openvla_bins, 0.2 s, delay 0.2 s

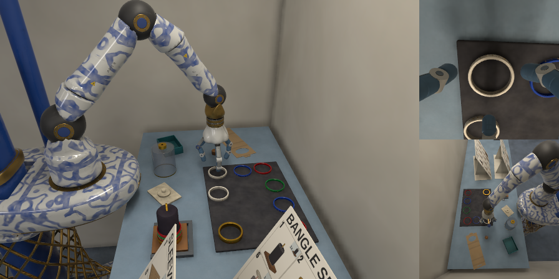R 24 76 1090, 3 87 50, 93 16 -33, 79, tips 0 -48 146, 41 24 147, -41 24 147. Base. Camera 673, -2 -87 -50

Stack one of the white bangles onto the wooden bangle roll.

131 142 132 128 128 128 139 128 128 128 128 128 128 129 128 128 128 128 128
